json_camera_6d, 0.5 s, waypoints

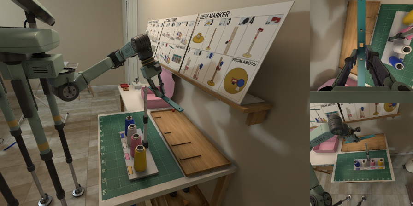R 26 -53 757, 36 87 32, -82 46 -33, 21. Base. Camera 549, 4 -90 -43
{"arm": {"position": [0.026, -0.053, 0.757], "rotation": [0.432, 0.145, -0.890, -0.825, 0.462, -0.325], "gripper": 0.021}, "base": [0.000, 0.000, 0.000]}

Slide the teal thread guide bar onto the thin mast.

{"arm": {"position": [-0.018, -0.108, 0.660], "rotation": [0.324, 0.033, -0.945, -0.932, 0.185, -0.313], "gripper": 0.000}, "base": [0.000, 0.000, 0.000]}
